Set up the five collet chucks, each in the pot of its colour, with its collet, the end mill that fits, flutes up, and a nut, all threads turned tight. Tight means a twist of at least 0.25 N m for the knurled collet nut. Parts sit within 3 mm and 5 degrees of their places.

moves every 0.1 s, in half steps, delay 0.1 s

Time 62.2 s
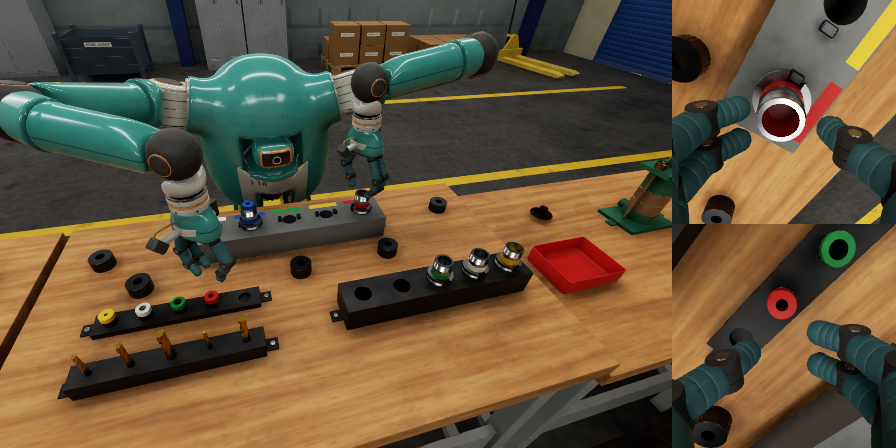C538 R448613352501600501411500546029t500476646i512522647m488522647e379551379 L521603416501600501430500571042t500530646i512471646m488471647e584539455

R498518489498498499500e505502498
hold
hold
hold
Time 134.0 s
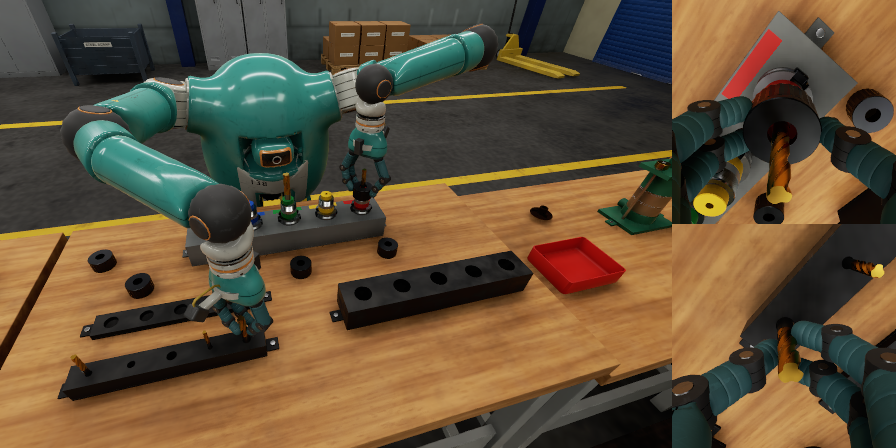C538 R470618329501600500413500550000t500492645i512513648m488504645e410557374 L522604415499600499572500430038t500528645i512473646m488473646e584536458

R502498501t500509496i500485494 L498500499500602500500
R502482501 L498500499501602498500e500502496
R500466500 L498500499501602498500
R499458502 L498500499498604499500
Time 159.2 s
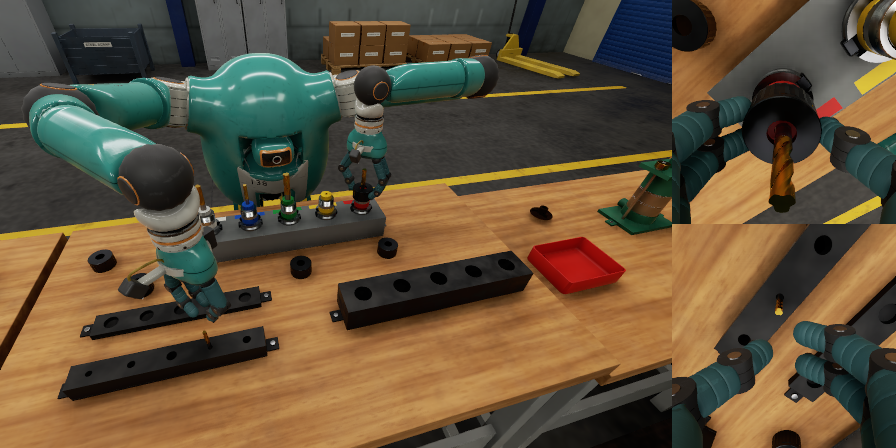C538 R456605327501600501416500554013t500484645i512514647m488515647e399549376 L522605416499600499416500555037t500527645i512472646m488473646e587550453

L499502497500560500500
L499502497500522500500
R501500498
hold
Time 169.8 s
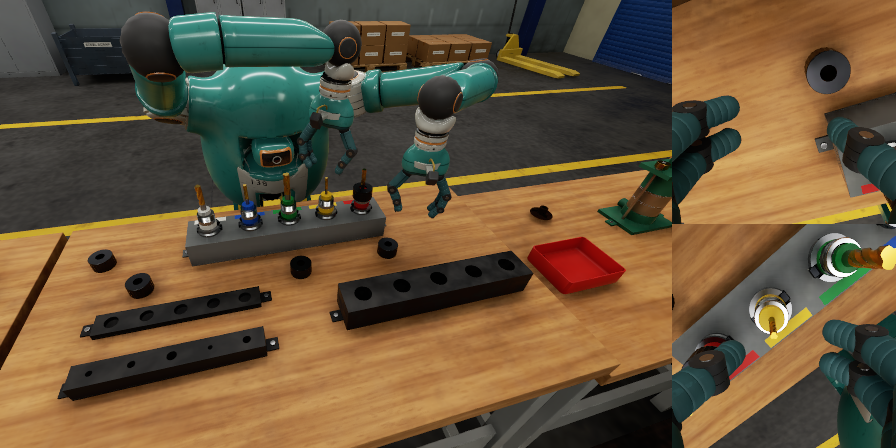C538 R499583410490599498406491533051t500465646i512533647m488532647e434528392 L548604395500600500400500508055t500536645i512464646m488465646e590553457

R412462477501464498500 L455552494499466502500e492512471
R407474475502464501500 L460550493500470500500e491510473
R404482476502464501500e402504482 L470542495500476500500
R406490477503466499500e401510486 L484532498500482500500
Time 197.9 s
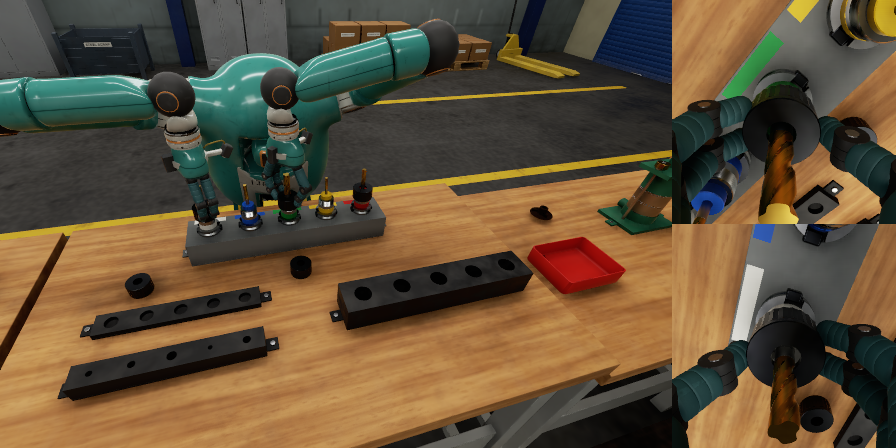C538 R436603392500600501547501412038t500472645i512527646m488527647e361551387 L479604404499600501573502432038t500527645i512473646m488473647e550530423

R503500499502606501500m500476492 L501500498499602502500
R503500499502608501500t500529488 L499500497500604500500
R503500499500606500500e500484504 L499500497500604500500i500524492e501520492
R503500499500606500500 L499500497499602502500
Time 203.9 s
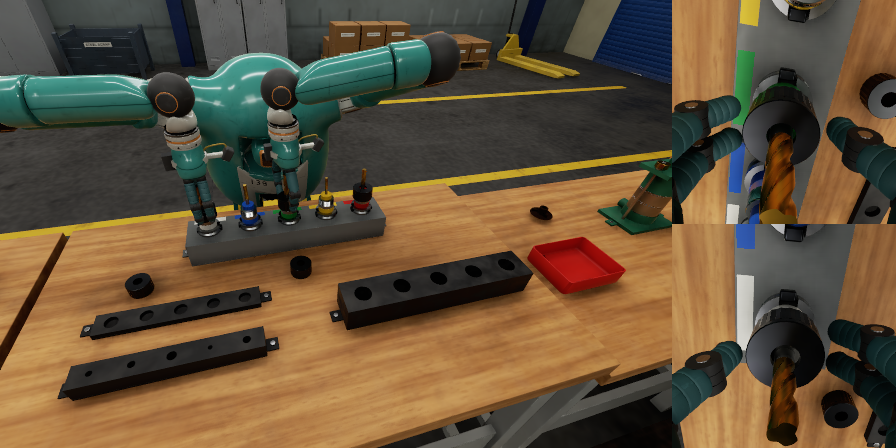C538 R436603392501600501547501412054t500465645i512535646m488535647e361550388 L479604404499600501545502411054t500536645i512465647m488465647e552535421

R500500500500402500500 L499502502500396500500
R500500500500440500500 L499500504500396500500
R500500500500480500500 L499498502500406500500
R500500500 L499500502500442500500
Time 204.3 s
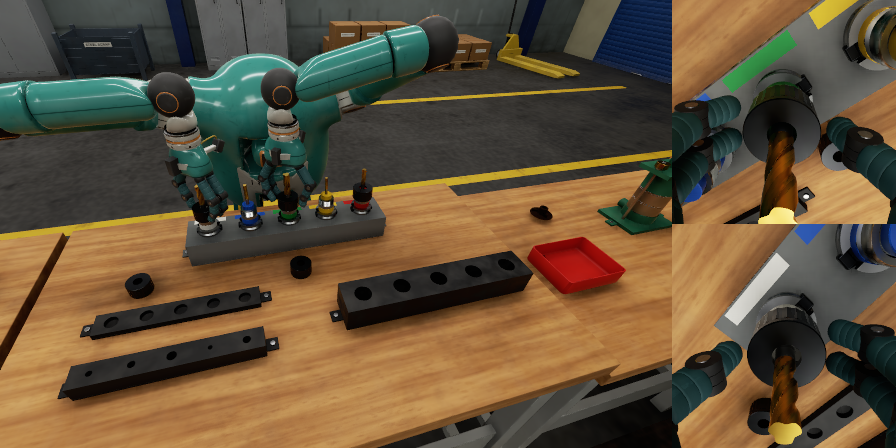C538 R436603392500600501587500451054t500465645i512535646m488535647e361553387 L479604404499600501595501469054t500536645i512465647m488465647e550529424

L500500500501480498500
hold
L500500500500500500500
hold
Rt500504500i500496500m500496500 Lt500496500i500504500m500505500
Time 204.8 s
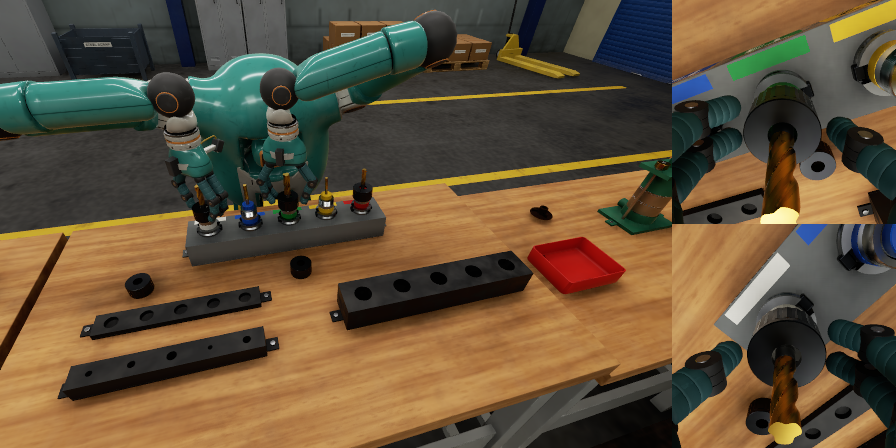C538 R436603392500600501587500451054t500465645i512535646m488535647e361553387 L479604404499600501599501486054t500536645i512465647m488465647e549527425

R500500500500502500500i500495500m500495500 L500500500500502500500t500495500i500505500
R500500500500504500500t500505500i500495500m500495500 L501500498500504500500t500495500i500505500m500506500
Rt500504500i500495500m500495500 Lt500495500i500505500m500506500
Rt500504500i500495500m500495500 L500500500t500495500i500505500m500506500
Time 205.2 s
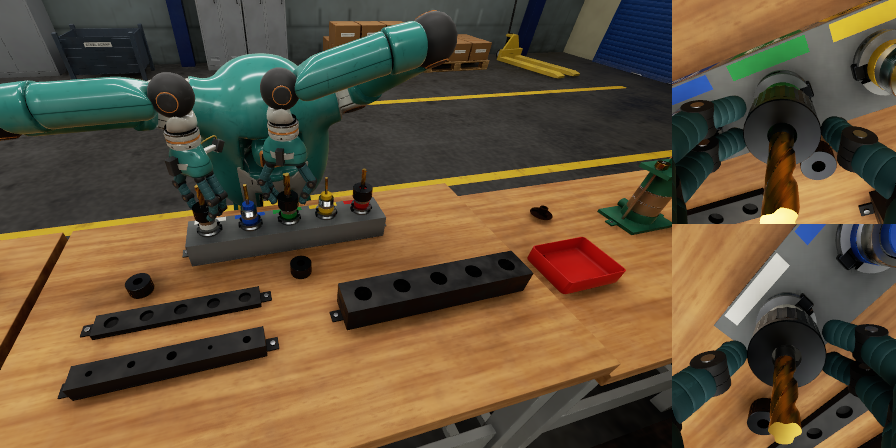C538 R436603392500600501586500450046t500468645i512531647m488531647e361553387 L479604404499600501599501484046t500532645i512469647m488470647e549527425

Rt500504500i500495500m500494500 Lt500495500i500505500m500501499
R500500500500506500500t500505499i500496499m500495499 L500500500500508500500t500495499i500504499m500505498
R500500500500542500500t500516495i500487496m500487496e500488504 L500500500500542500500t500484495i500512497m500514496
R500500500500580500500t500527490i500479494m500479493 L501500498500578500500t500474490i500520493m500522493
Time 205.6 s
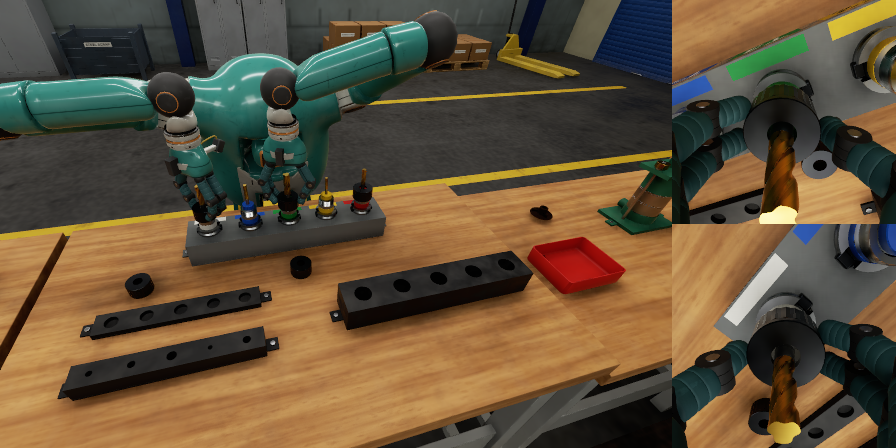C538 R436603392500600501585500448041t500471645i512529647m488528647e361553387 L479604404499600501598501482041t500529646i512472647m488471647e549527425

R502500501500598500500t500529488i500478493m500477492 L501500498499598502500
R502500501500604500500t500530488i500477493m500476492 L501500498499602502500i500520494m500522494e506526490
R502500501500606500500e502486505 L501500498500604500500t500475491
R503500499499606502500 L501500498500604500500t500478492i500518495m500520494
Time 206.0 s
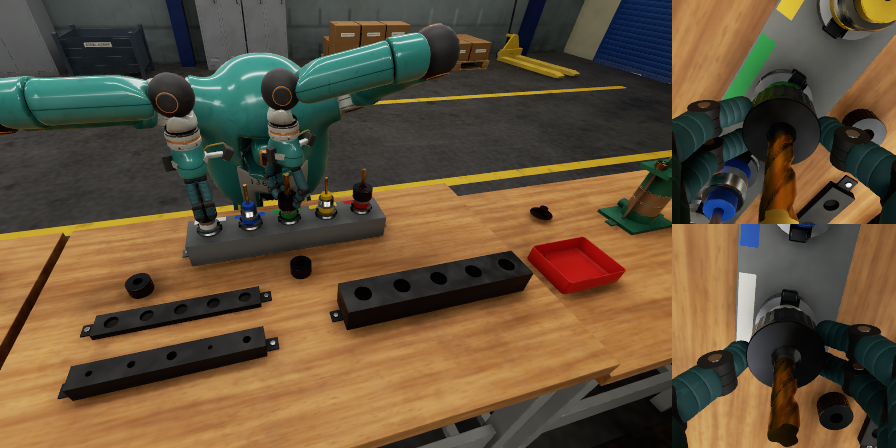C538 R436604392501600501533501406038t500472645i512527646m488527646e361550388 L479604404499600501565501424038t500527645i512473646m488473646e551532423

R503500499502606501500 L499500497500604500500t500480493i500516495m500518495
R503500499502604501500e500486506 L499500497500604500500e500518489
R503500499500606500500 L499500497500604500500t500478492i500518495m500519494
R503500497499606502500 L499500497499602502500t500477492i500519495m500521494
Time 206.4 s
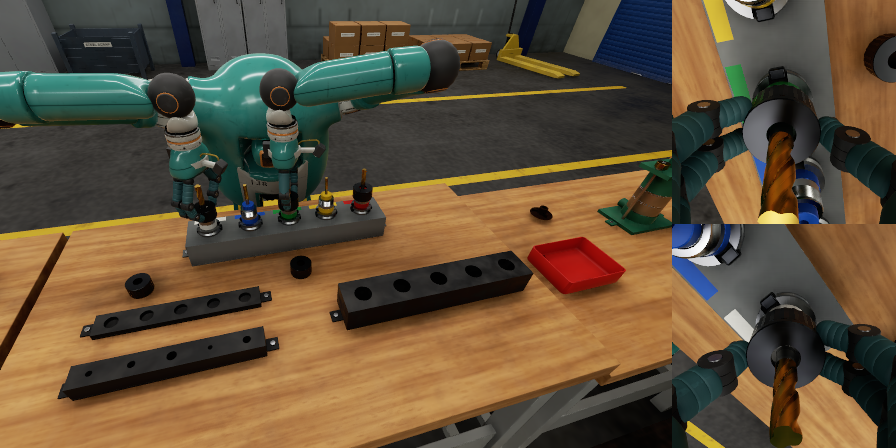C538 R436604392501600501456502410038t500472645i512527646m488527646e361547388 L479604404499600501492501400038t500528645i512473646m488472647e552538420

R501500496500604500500e502486505 L499500497499604502500t500474490i500521493m500523493
R501500496500604500500 L499500497500604500500t500471488i500524492m500525492
R501500496500606500500 L499500497500602500500
R501500496502606501500 L499500497500602500500
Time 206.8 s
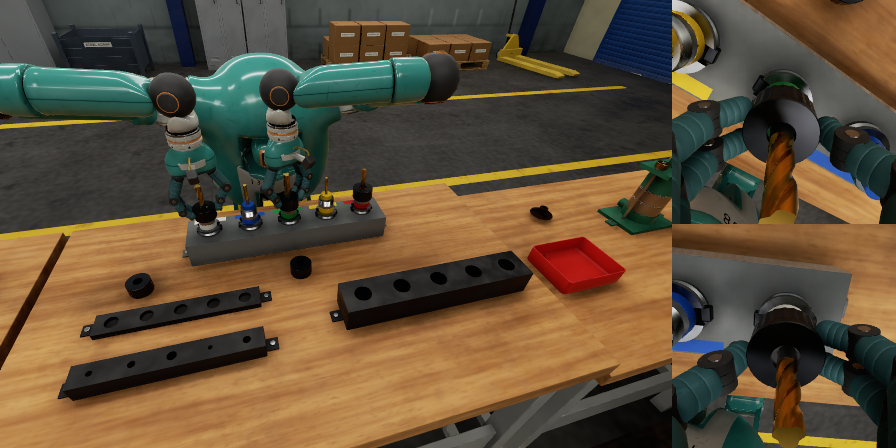C538 R436604392501600501402501479038t500473645i512527646m488527646e361544389 L479604404499600501418500443038t500527645i512473646m488473647e553544417

R500500496502604501500e500488506 L499500497499604502500e500520494
R500500496499604502500 L498500499499604502500
R500500496499606502500 L500500500500604500500
R498502495500606500500e497488507 L500500500500604500500
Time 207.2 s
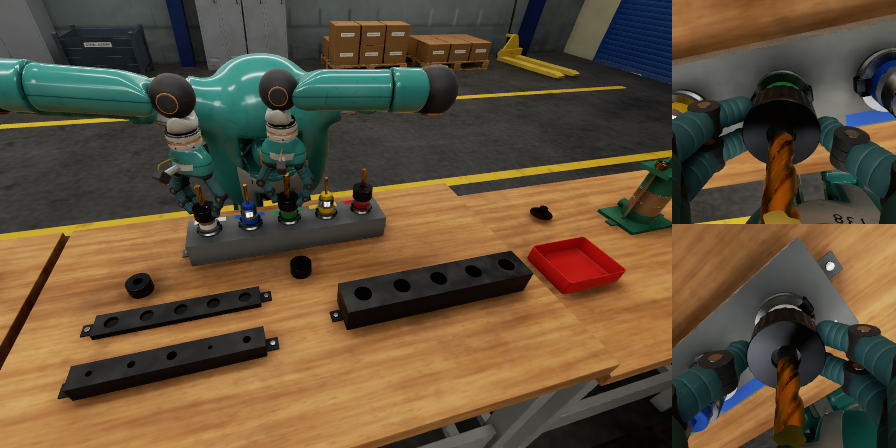C538 R437604391501600501411500546038t500473645i512527646m488527646e361543390 L478604404499600501400499508037t500527645i512473646m488473647e553548416

R497502497500606500500 L500500500499604502500
R497500497501604503500 L500500500499604502500e501518496
R497502497501604503500 L500500500502602501500
R496502499499604502500 L500500500502602501500
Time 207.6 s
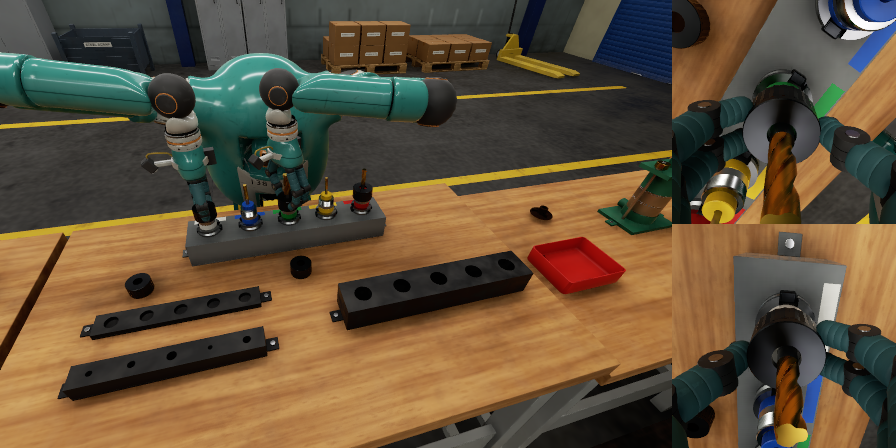C538 R436604391501600501472499596037t500473645i512528646m488527646e361540391 L479604404499600500435499576037t500527645i512473646m488473647e553553415

R496502499500606500500 L500500500500604500500
R496502499500606500500e499488508 L500502500500604500500e500516496
R496502499501606503500 L500502500500604500500
R496502500501604503500 L501500498502604501500
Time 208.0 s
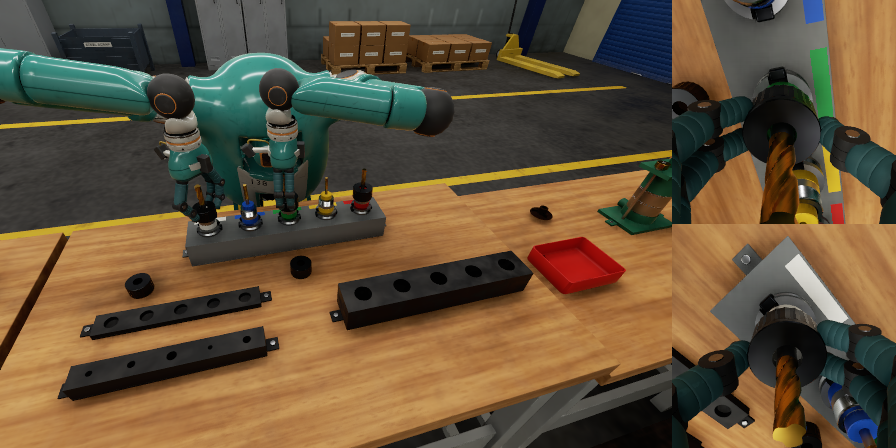C538 R436604391501600501549499587037t500473645i512528646m488527647e361538392 L479605404499600500508500600037t500527645i512473646m488473647e552557414

R497502501500604500500e502488507 L501500498502604501500
R497502501500598500500 L501502498500604500500
R497502501502562501500 L501502498500604500500
L501502498502596501500e499512497
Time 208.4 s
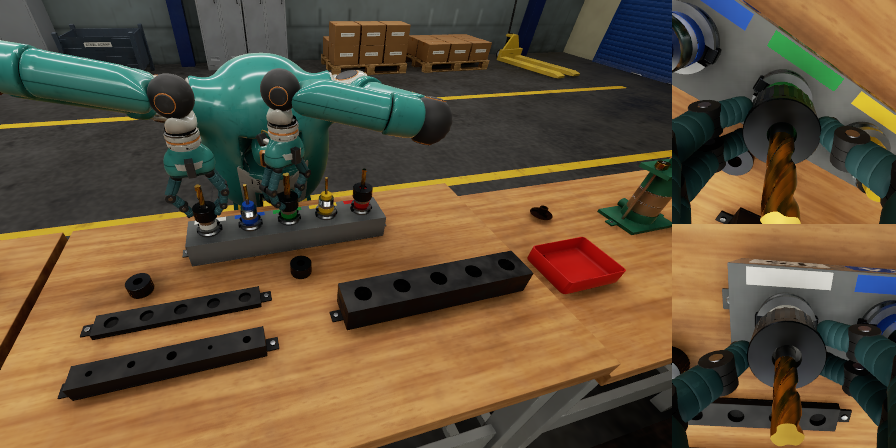C538 R436604391501600501596499529037t500473645i512528646m488527647e361536394 L479605404499600500576501565037t500527645i512473646m488473647e552562413

R498502499500504500500 L501500498500560500500
L500500500500522500500
hold
Lt500475491i500520494m500521494
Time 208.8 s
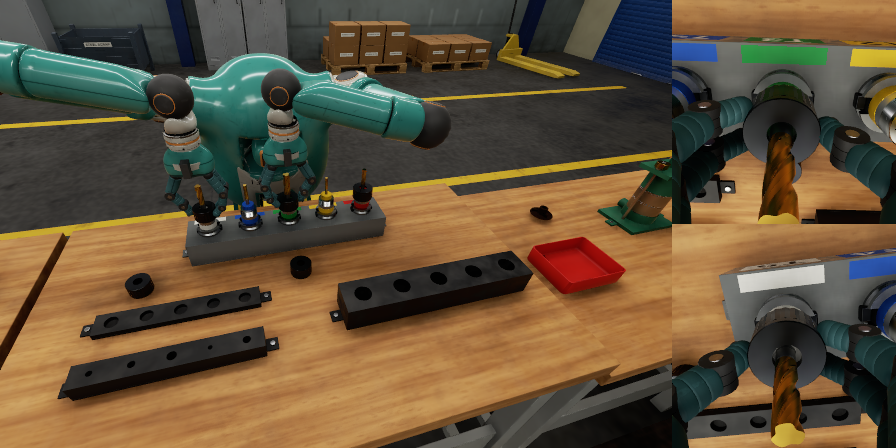C538 R436604391501600501598499519037t500473645i512528646m488527647e361536394 L479605404498600501597501524037t500527645i512473646m488473647e552563412

Rt500522493i500482495m500482495 Lt500481494i500515496m500516496
R498500499500496500500t500508498i500494499m500494499 L500502500501498498500t500493498i500505499m500506499
Rt500499500i500501500m500501500 L500502500501496498500t500501500i500499500m500499500
R498502499500496500500t500498500i500502500m500502500 Lt500502500i500498500m500498500
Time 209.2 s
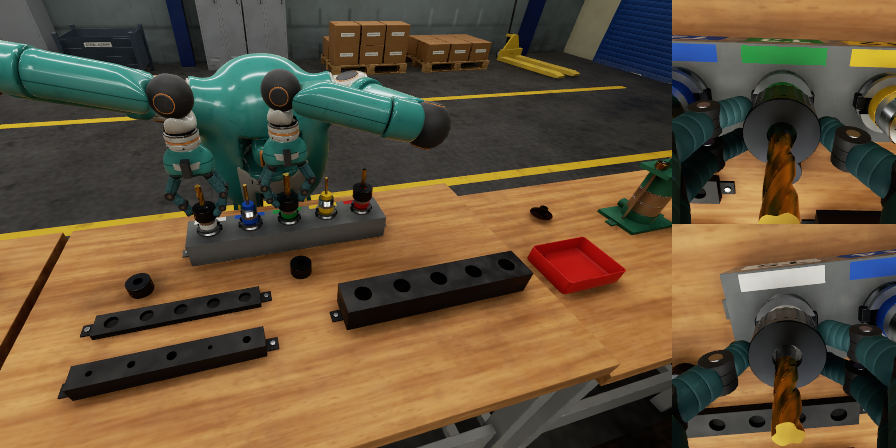C538 R436604391501600501598499520039t500473645i512529647m488528647e361536394 L479605404499600501597501524039t500528645i512472646m488472647e552563412

R500502500500490500500t500497500i500502500m500502500 L500502500500492500500t500503500i500497500m500497500
R500502500500458500500t500496500i500503500m500503500 L500500500500458500500t500503500i500496500m500496500
R500500500500422500500t500494501i500505500m500506500e501504496 L500500500500422500500t500506500i500495500m500495500
R501500498500404500500i500504500 L497498501500404500500
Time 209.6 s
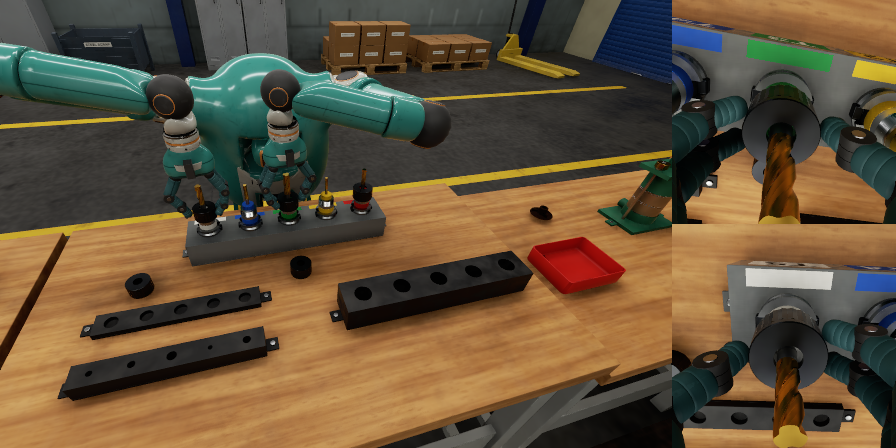C538 R436604391501600501591499542046t500469645i512532647m488532647e361537393 L479605404499600501589500545047t500532645i512469646m488468647e552563412

R501500498498398499500i500502500m500503500 L497498501500398500500
R501500498499398497500t500498500e499510497 L498502499501396498500
R503498499501398498500 L498500499500396500500
R502498501500398500500 L498498499498398499500e502476505
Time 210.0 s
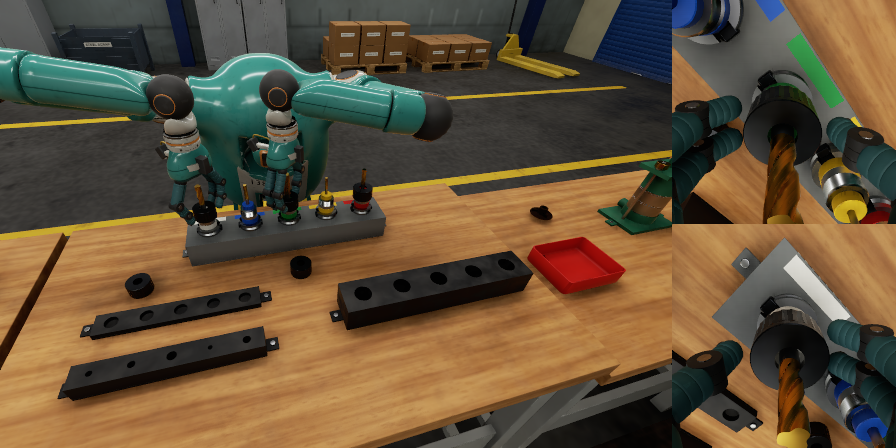C538 R436604391501600501537499593054t500464646i512535647m488535647e361539393 L479605404499600501532499595054t500536645i512466646m488465647e552559413

R502500501500398500500 L501500498500398500500
R502500501500398500500e500506496 L499500497500398500500
R503500499501398498500 L498500499500396500500
R502500501499398497500 L500500500501396498500
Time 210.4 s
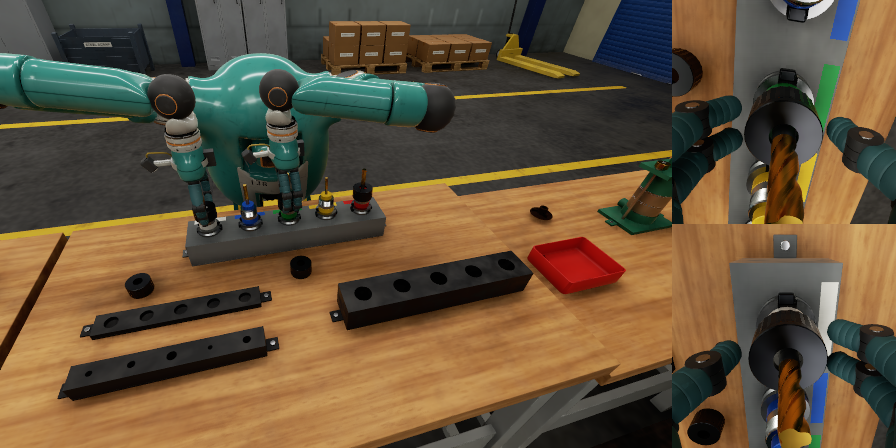C538 R436604391500600501461499592054t500464646i512535647m488535647e361541391 L478605404499600501456499590054t500536645i512466646m488465647e553555414

R502502501498396499500e500508496 L501500498500396500500e499476508
R500500500500396500500 L499500497500398500500
R501500503500398500500 L500500500500398500500
R501500503501398498500 L501500498500398500500
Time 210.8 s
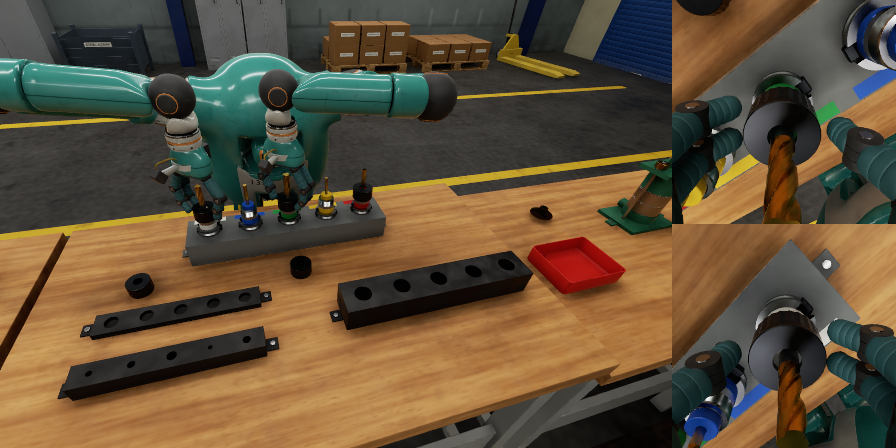C538 R436604391500600501407500537054t500464646i512535647m488535647e361543390 L478605404499600501405498533054t500536645i512466646m488465647e553550415

R500500500501398498500e501506498 L501498498500398500500e500474506
R500500500500398500500 L501500498501398498500
R499500502498398499500 L502500501501396498500
R499500502499398497500 L502500501500396500500
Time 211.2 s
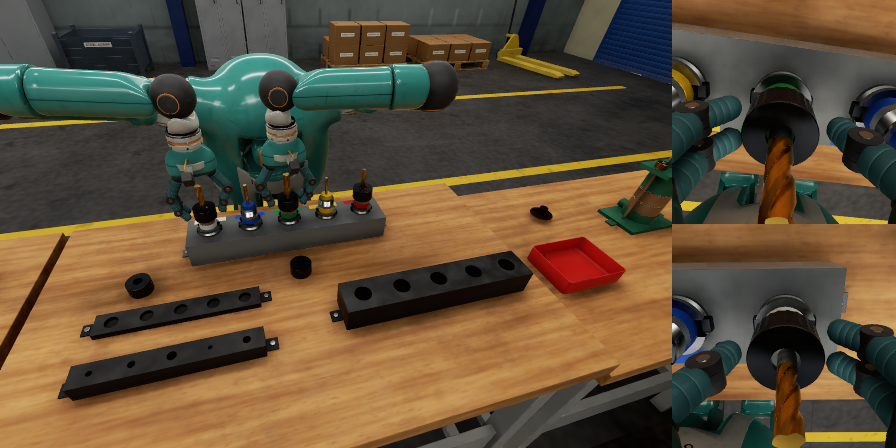C538 R437604391500600501408501461054t500464646i512535647m488535647e362545389 L479605403499600501410500456054t500536645i512466646m488465647e553546417

R499500502501398498500e498508499 L502500501500398500500e501476509
R499500502500398500500 L502500501501398498500
R499498502500398500500 L502498501500396500500
R498500499501398498500e499510497 L502498501500398500500e498474512
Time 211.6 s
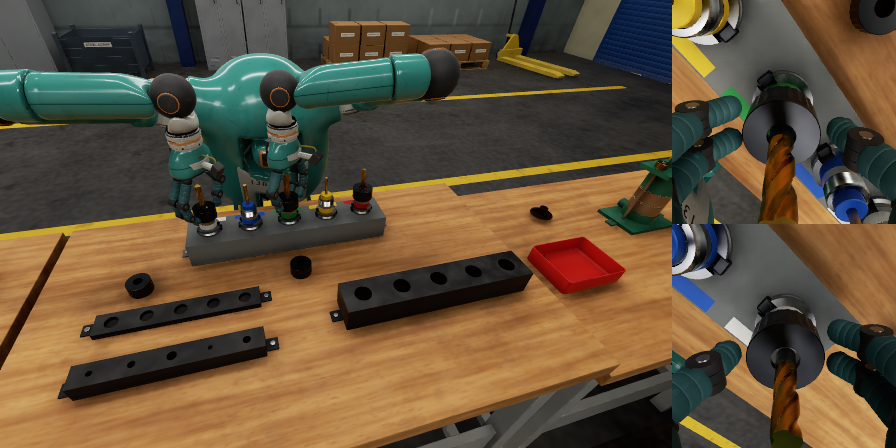C538 R436604392500600501461501408054t500464646i512535647m488535647e361547388 L479605404499600501467501406054t500536645i512466646m488465647e552541419

R498500499501398498500 L502500501501398498500
R498500499500398500500 L500500500501396498500
R498500499500396500500e500512496 L500500500500396500500
R498500499500398500500 L499500502500398500500e493472512
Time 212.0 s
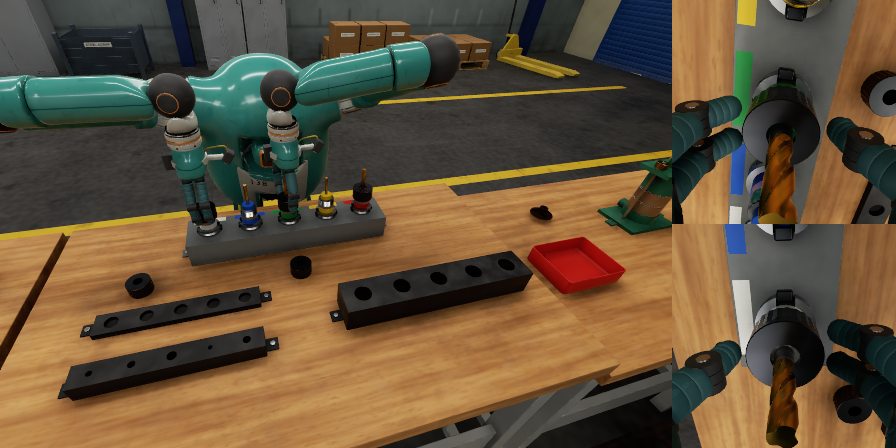C538 R436604392500600501546501411054t500464646i512535647m488535647e361551387 L479604404499600501552502415054t500536645i512466646m488465647e551534422

R500500500498404499500 L501500503501398498500
R500500500501442498500 L499498502501398498500
R500502500500480500500 L499502502500404500500
L500500500498440499500
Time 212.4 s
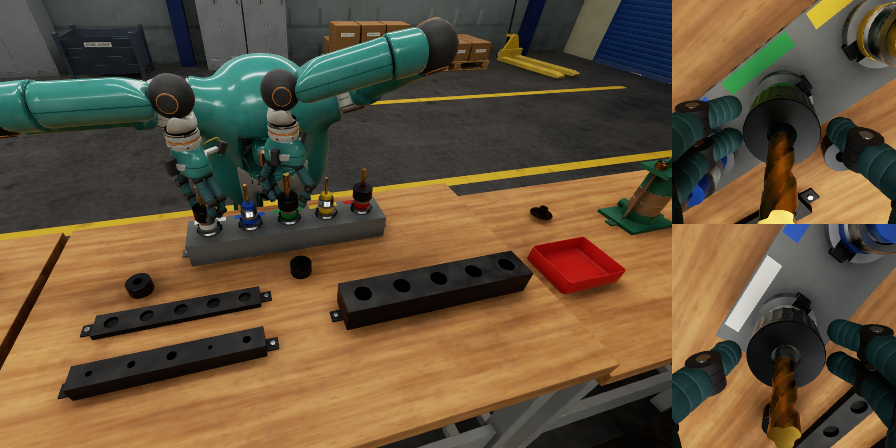C538 R436604392501600501580500440054t500464646i512535647m488535647e361552387 L479605404499600501594501466054t500536645i512466646m488465647e550530424

R500500500500500500500 L500500500500480500500
hold
L500500500
Rt500504500i500496500m500495500 Lt500496500i500504500m500504499
R500500500500502500500t500505500i500495500 L500500500500502500500i500505500m500505499
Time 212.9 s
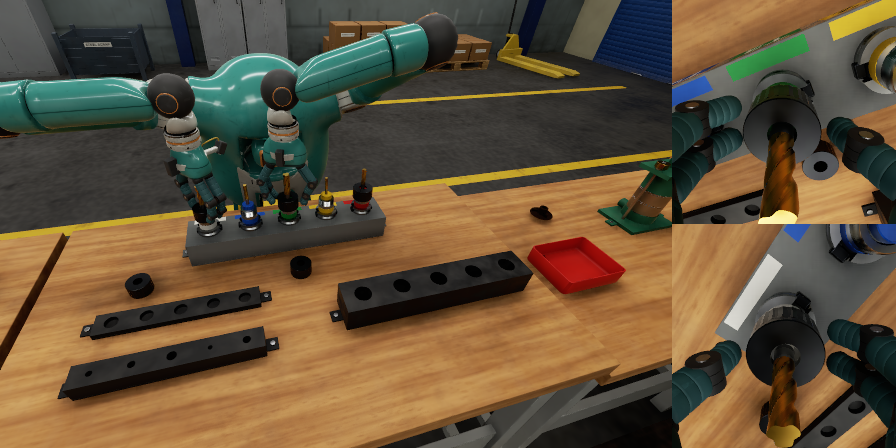C538 R436604392500600501581500441054t500464646i512535647m488535647e361552387 L479605404499600501599501483054t500536645i512466646m488465647e549528424

R500500500500504500500t500505500i500495500m500495500 L500500500500504500500t500496500m500505500
Rt500505500i500495500m500494500 Lt500496500i500505500m500504500
Rt500505500i500495500m500494500 Lt500496500i500505500m500504500
Rt500505500i500494500m500494500 Lt500496500i500505500m500505500
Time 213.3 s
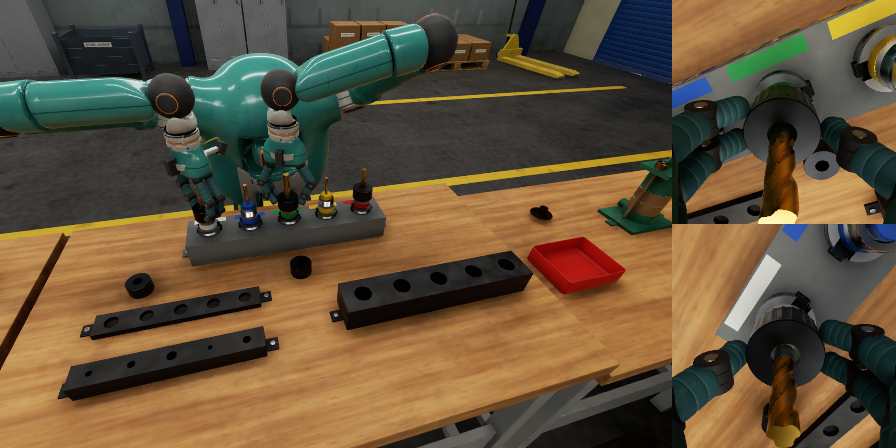C538 R436604392500600501580500439042t500470646i512530647m488529647e361552387 L479604404499600501598502481043t500531645i512471647m488471646e549528424

R500500500500508500500t500505499i500496499m500496499 L500500500500508500500t500500501i500501500m500500501
R501500503500540500500t500517494i500487496m500487496 L502500501500542500500t500489498i500508498m500508499
R501500503500576500500t500527489i500479493m500479493e500488504 L503502499500578500500t500478493i500517495m500516495e507514494
R502500501500594500500t500530487i500476492m500476491 L501502498500596500500t500471488i500524492m500523492
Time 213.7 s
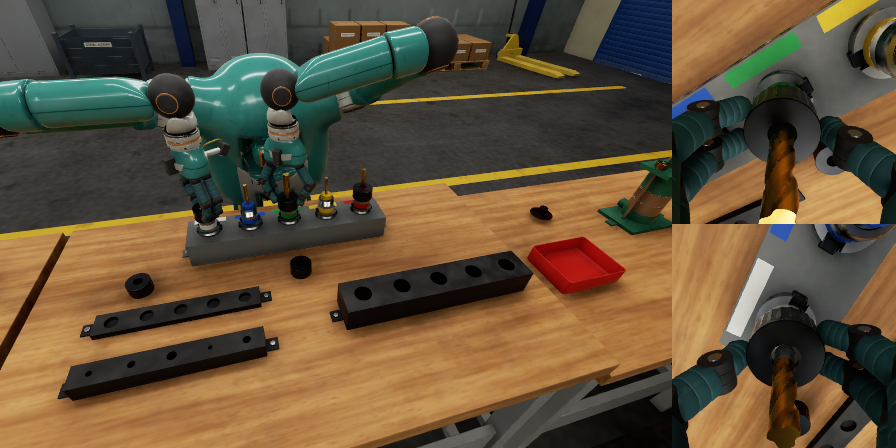C538 R436604392501600501565500424038t500472645i512528647m488527647e361552387 L479604404499600501592502460040t500529645i512472647m488472647e550529424

R502500501500600500500t500530487i500476492 L501500498500602500500
R503500499502602501500m500476492e500486504 L501500498499604502500t500471488i500525492m500524492
R503500499502600501500 L501500498499604502500
R503500499499600502500 L501500498500604500500
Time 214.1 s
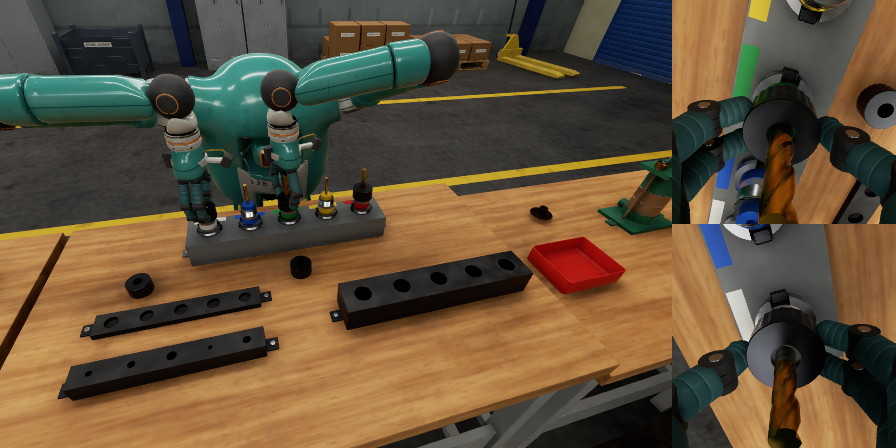C538 R436604392501600501496501400037t500473645i512527646m488526646e361549388 L479605404499600501538501408038t500527645i512473646m488473646e551534422

R503500499499600502500 L499500497500602500500
R503500497502600501500e500486504 L499500497499602502500e503520493
R503500497502600501500 L499502497499602502500
R501500496500600500500 L499502497500602500500
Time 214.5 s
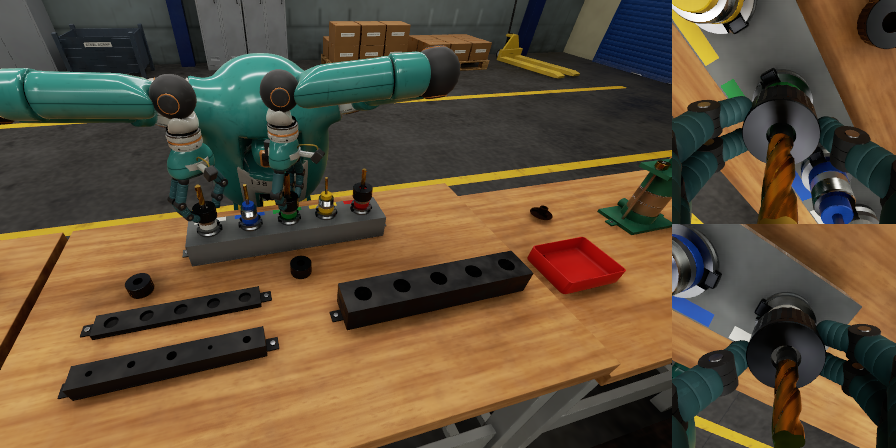C538 R436604392500600501428501430037t500473645i512527646m488527646e361547389 L479605404499600501462501407038t500527645i512473646m488473646e552540419

R501500496500602500500 L499502497500604500500
R501500496500600500500e500486506 L499502497499602502500e503518493
R500502496499600502500 L499502497499602502500
R500502496499600502500 L498502499499602502500
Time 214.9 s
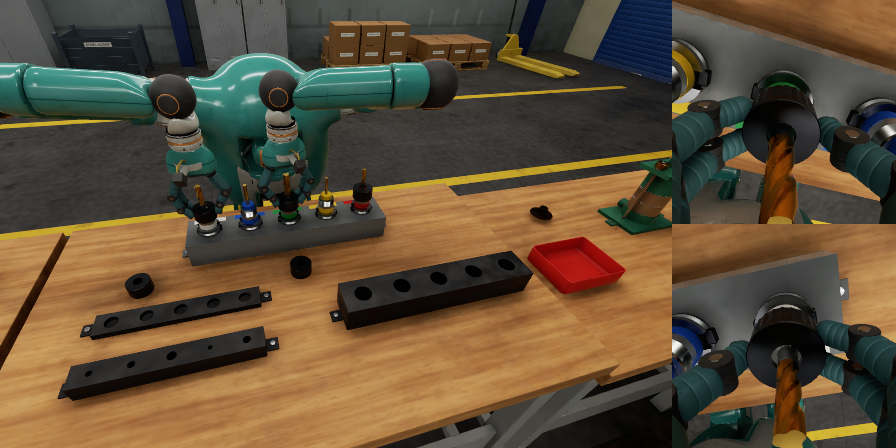C538 R437604392501600501400501499037t500473645i512527646m488527646e361545390 L479605404499600501408500461038t500527645i512473646m488473646e553545417

R500502494500602500500 L499502497500604500500
R498502495500602500500e500488506 L498502499500604500500
R498502495500600500500 L498502499499604502500
R498502495502600501500 L501502498501602503500
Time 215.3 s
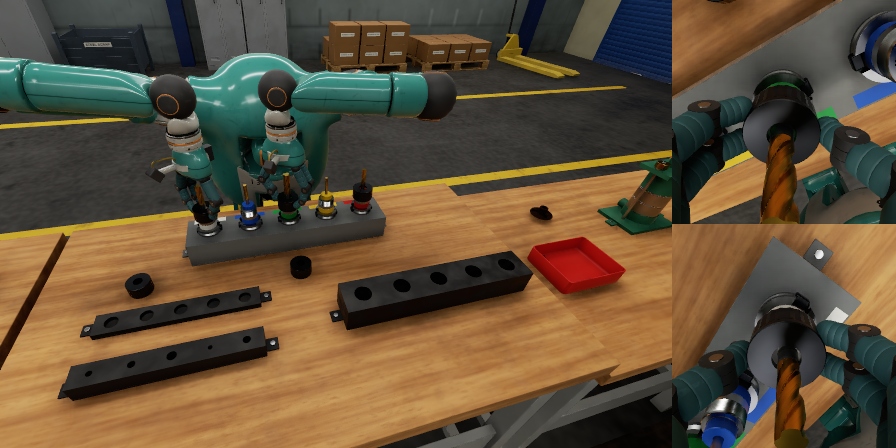C538 R437604391501600501427500569037t500473645i512527646m488527647e361542390 L478605404499600501407499538038t500527645i512473646m488473646e552550415

R497502497501594503500 L500502500502602501500e500516496
R497502497499560502500 L500502500500602500500
L500502500499596502500
L501502498502560501500
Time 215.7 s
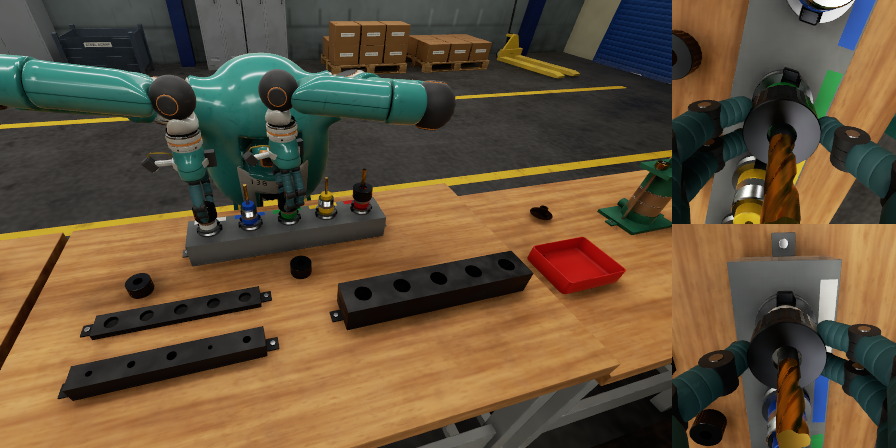C538 R436604391501600501473499596037t500473645i512527646m488527647e362541391 L479605404499600500459499591038t500528645i512473646m488473646e552554414

R499502497500502500500 L499502497502522501500
hold
L500502500500502500500
hold
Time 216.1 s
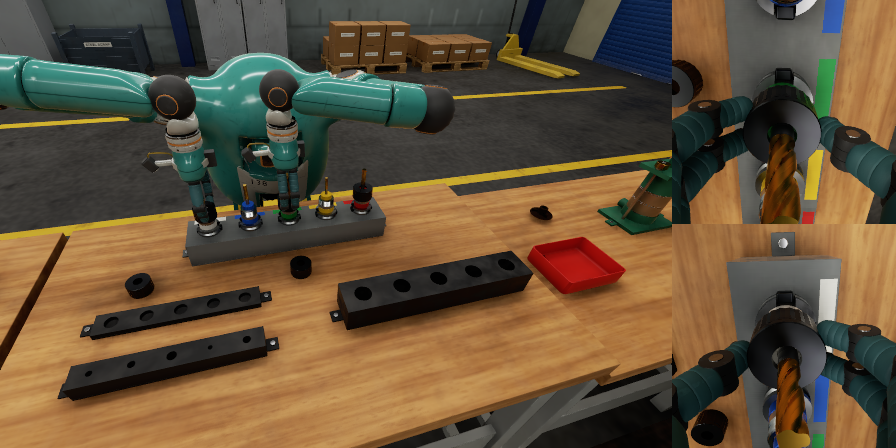C538 R436604391501600501472499596037t500473645i512527646m488527647e361541391 L479605404499600501476499597038t500528645i512473646m488473646e553556414

L499502497500506500500
L501502498502534501500
L500502500502560501500
L500502500500546500500
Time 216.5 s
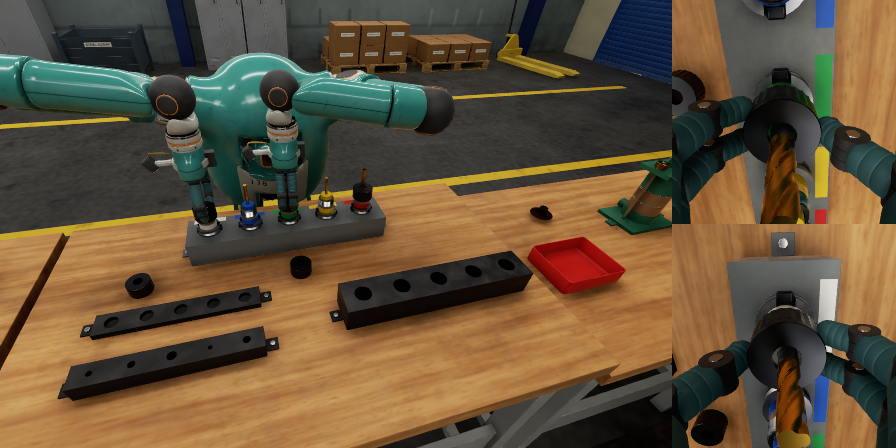C538 R436604391501600501472499596037t500473645i512527646m488527647e361541391 L479605404499600501492499600038t500528645i512473646m488473646e553556414

hold
hold
R499500497t500522492i500482495m500480494 Lt500478492i500517495m500519495
Rt500508498i500494499m500493499 L503500499t500492498i500506499m500507499
Rt500499500i500501500m500501500 Lt500501500i500499500m500499500
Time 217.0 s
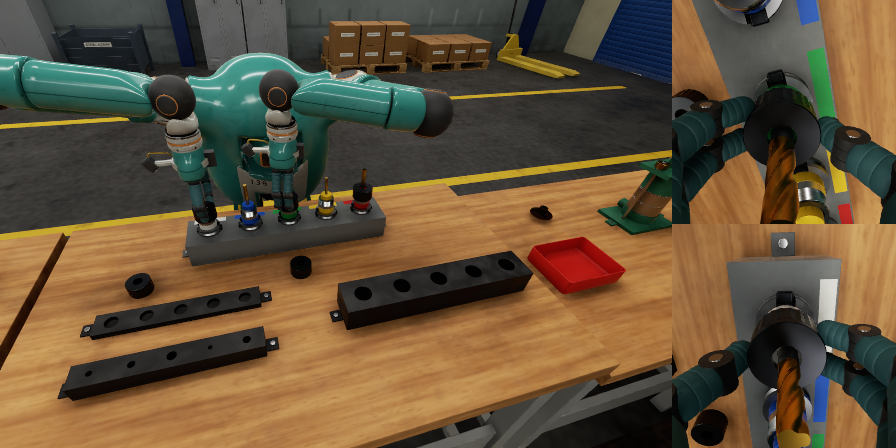C538 R436604391501600501472499596038t500473645i512528646m488528647e361541391 L478605404499600500504500600038t500528645i512474646m488472646e552558413

Rt500498500i500502500m500502500 Lt500502500i500498500m500498500
R498500499t500497500i500503500m500502500 Lt500502500i500497500m500497500
R498498499t500496500i500503500m500503500 L501498498t500503500i500496500m500496500
R500484500t500493500i500506500m500507499 L500480500500502500500t500507500i500492500m500494500
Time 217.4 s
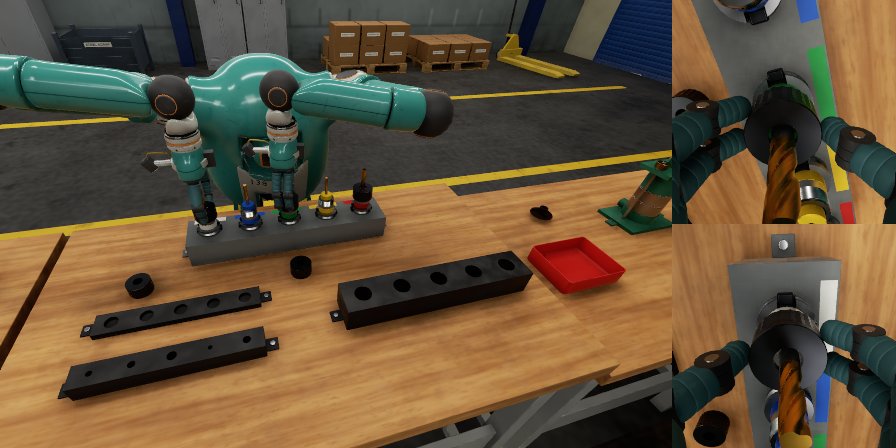C538 R436604391501600501474499596044t500470645i512531647m488531647e361541391 L479605404499600501505499600044t500531645i512471647m488470647e552558414

R500466500i500505500m500506499 L500460500e496470505
R500458500i500503500m500503500 L500452500500500500500t500503500i500496500
R500456500500498500500e498478512 L499454502500496500500
R500456500500490500500 L500458500500486500500
